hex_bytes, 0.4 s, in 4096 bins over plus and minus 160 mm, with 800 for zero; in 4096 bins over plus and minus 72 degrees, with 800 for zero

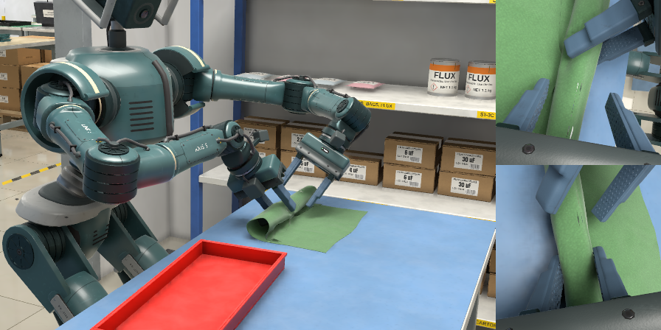R 81 459 1372, 58 77 28, 80 -46 -40, 33. L 114 440 1418, -57 77 -27, -80 -45 40, 64. Base. Camera 490, 1 26 97, 100 -2 0

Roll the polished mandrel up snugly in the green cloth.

7D47FD84F98F8008ECFFF7B082B81C9897FE8EB6BF800800800
